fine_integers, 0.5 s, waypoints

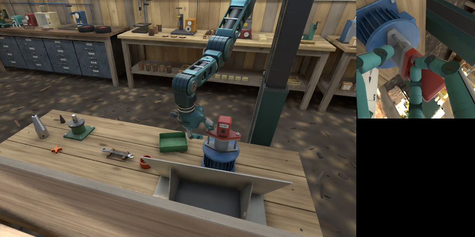R 143 432 210, -47 -51 -72, -49 -52 70, 27, tips 0 -47 153, 7 4 151, -9 5 151. Base. Camera 50 1076 692, 27 -78 -56, -95 -32 -1
14322,43184,21012,22309,-8779,-3533,2700,0,-4669,15270,742,428,15070,-879,507,15144,0,0,0

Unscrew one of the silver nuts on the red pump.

14293,43109,21298,22293,-8839,-3556,3260,0,-4657,15271,1202,705,15247,-1172,645,15207,18,0,2
